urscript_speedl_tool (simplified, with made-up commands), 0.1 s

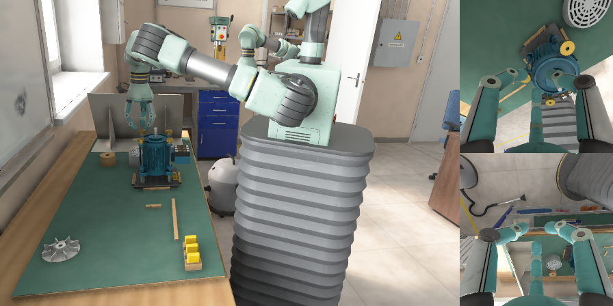R 84 261 1476, 0 100 0, -36 -1 -93, 31, tips 0 -23 147, 20 12 146, -20 12 147. L -294 339 1107, 0 100 0, -6 0 100, 32, tips 0 24 147, 20 -12 146, -20 -12 147. Base. Camera 576, 2 36 93, 100 -6 0

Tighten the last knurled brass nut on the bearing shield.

right: speedl(in_tool([-0.004, -0.002, 0.002, 0.00, 0.00, 0.00]), a=5)
right: rq_move(199)
right: set_thumb([0.000, 0.000, 0.000])
right: set_index([0.000, 0.000, 0.000])
right: set_middle([0.000, 0.000, 0.000])
left: speedl(in_tool([-0.012, 0.111, 0.026, 0.00, -0.02, -1.45]), a=5)
left: rq_move(198)
left: set_thumb([0.000, 0.000, 0.000])
left: set_index([0.000, 0.000, 0.000])
left: set_middle([0.000, 0.000, 0.000])
set_base([0.000, 0.000, 0.00])
